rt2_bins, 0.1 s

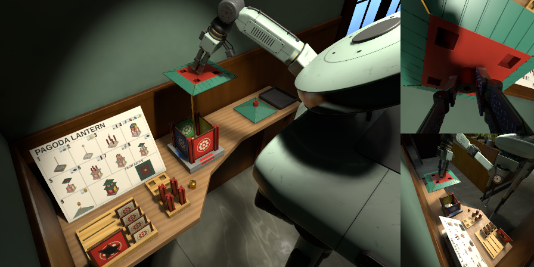R 738 -201 423, 47 12 -88, -26 96 -1, 25. Base. Camera 56 422 889, 56 -50 -66, -69 -73 -4

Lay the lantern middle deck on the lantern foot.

0 126 138 126 128 128 128 225 128 128 128
